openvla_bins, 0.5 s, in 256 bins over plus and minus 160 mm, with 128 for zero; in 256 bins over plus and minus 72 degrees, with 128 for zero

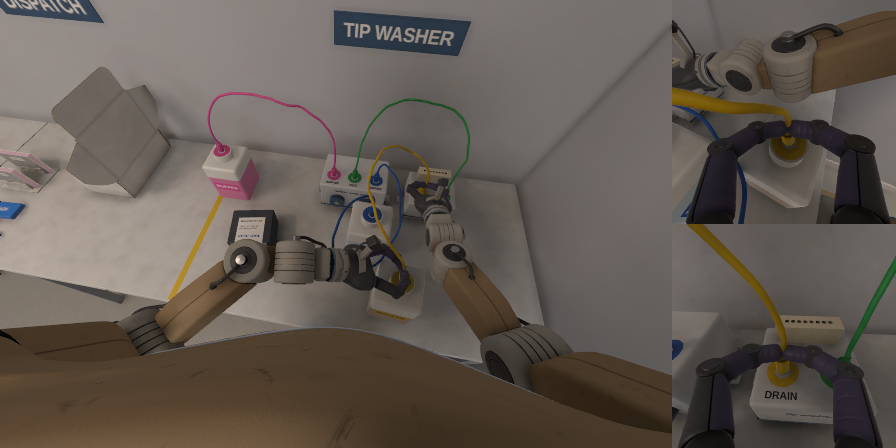R 262 -118 752, 10 -63 77, 99 14 -2, 0, tips 0 -9 131, 0 6 131. L 142 92 527, 89 12 44, 20 76 -62, 0, tips 0 12 131, 0 -4 132. Base. Head 6 60. Camera 1520, 0 -50 -87

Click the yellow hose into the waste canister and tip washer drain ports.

128 128 133 128 131 125 0 128 133 123 128 120 120 134 135 127 142 130 135 1 128 121 123 128 136 119 128 128 128 128 128
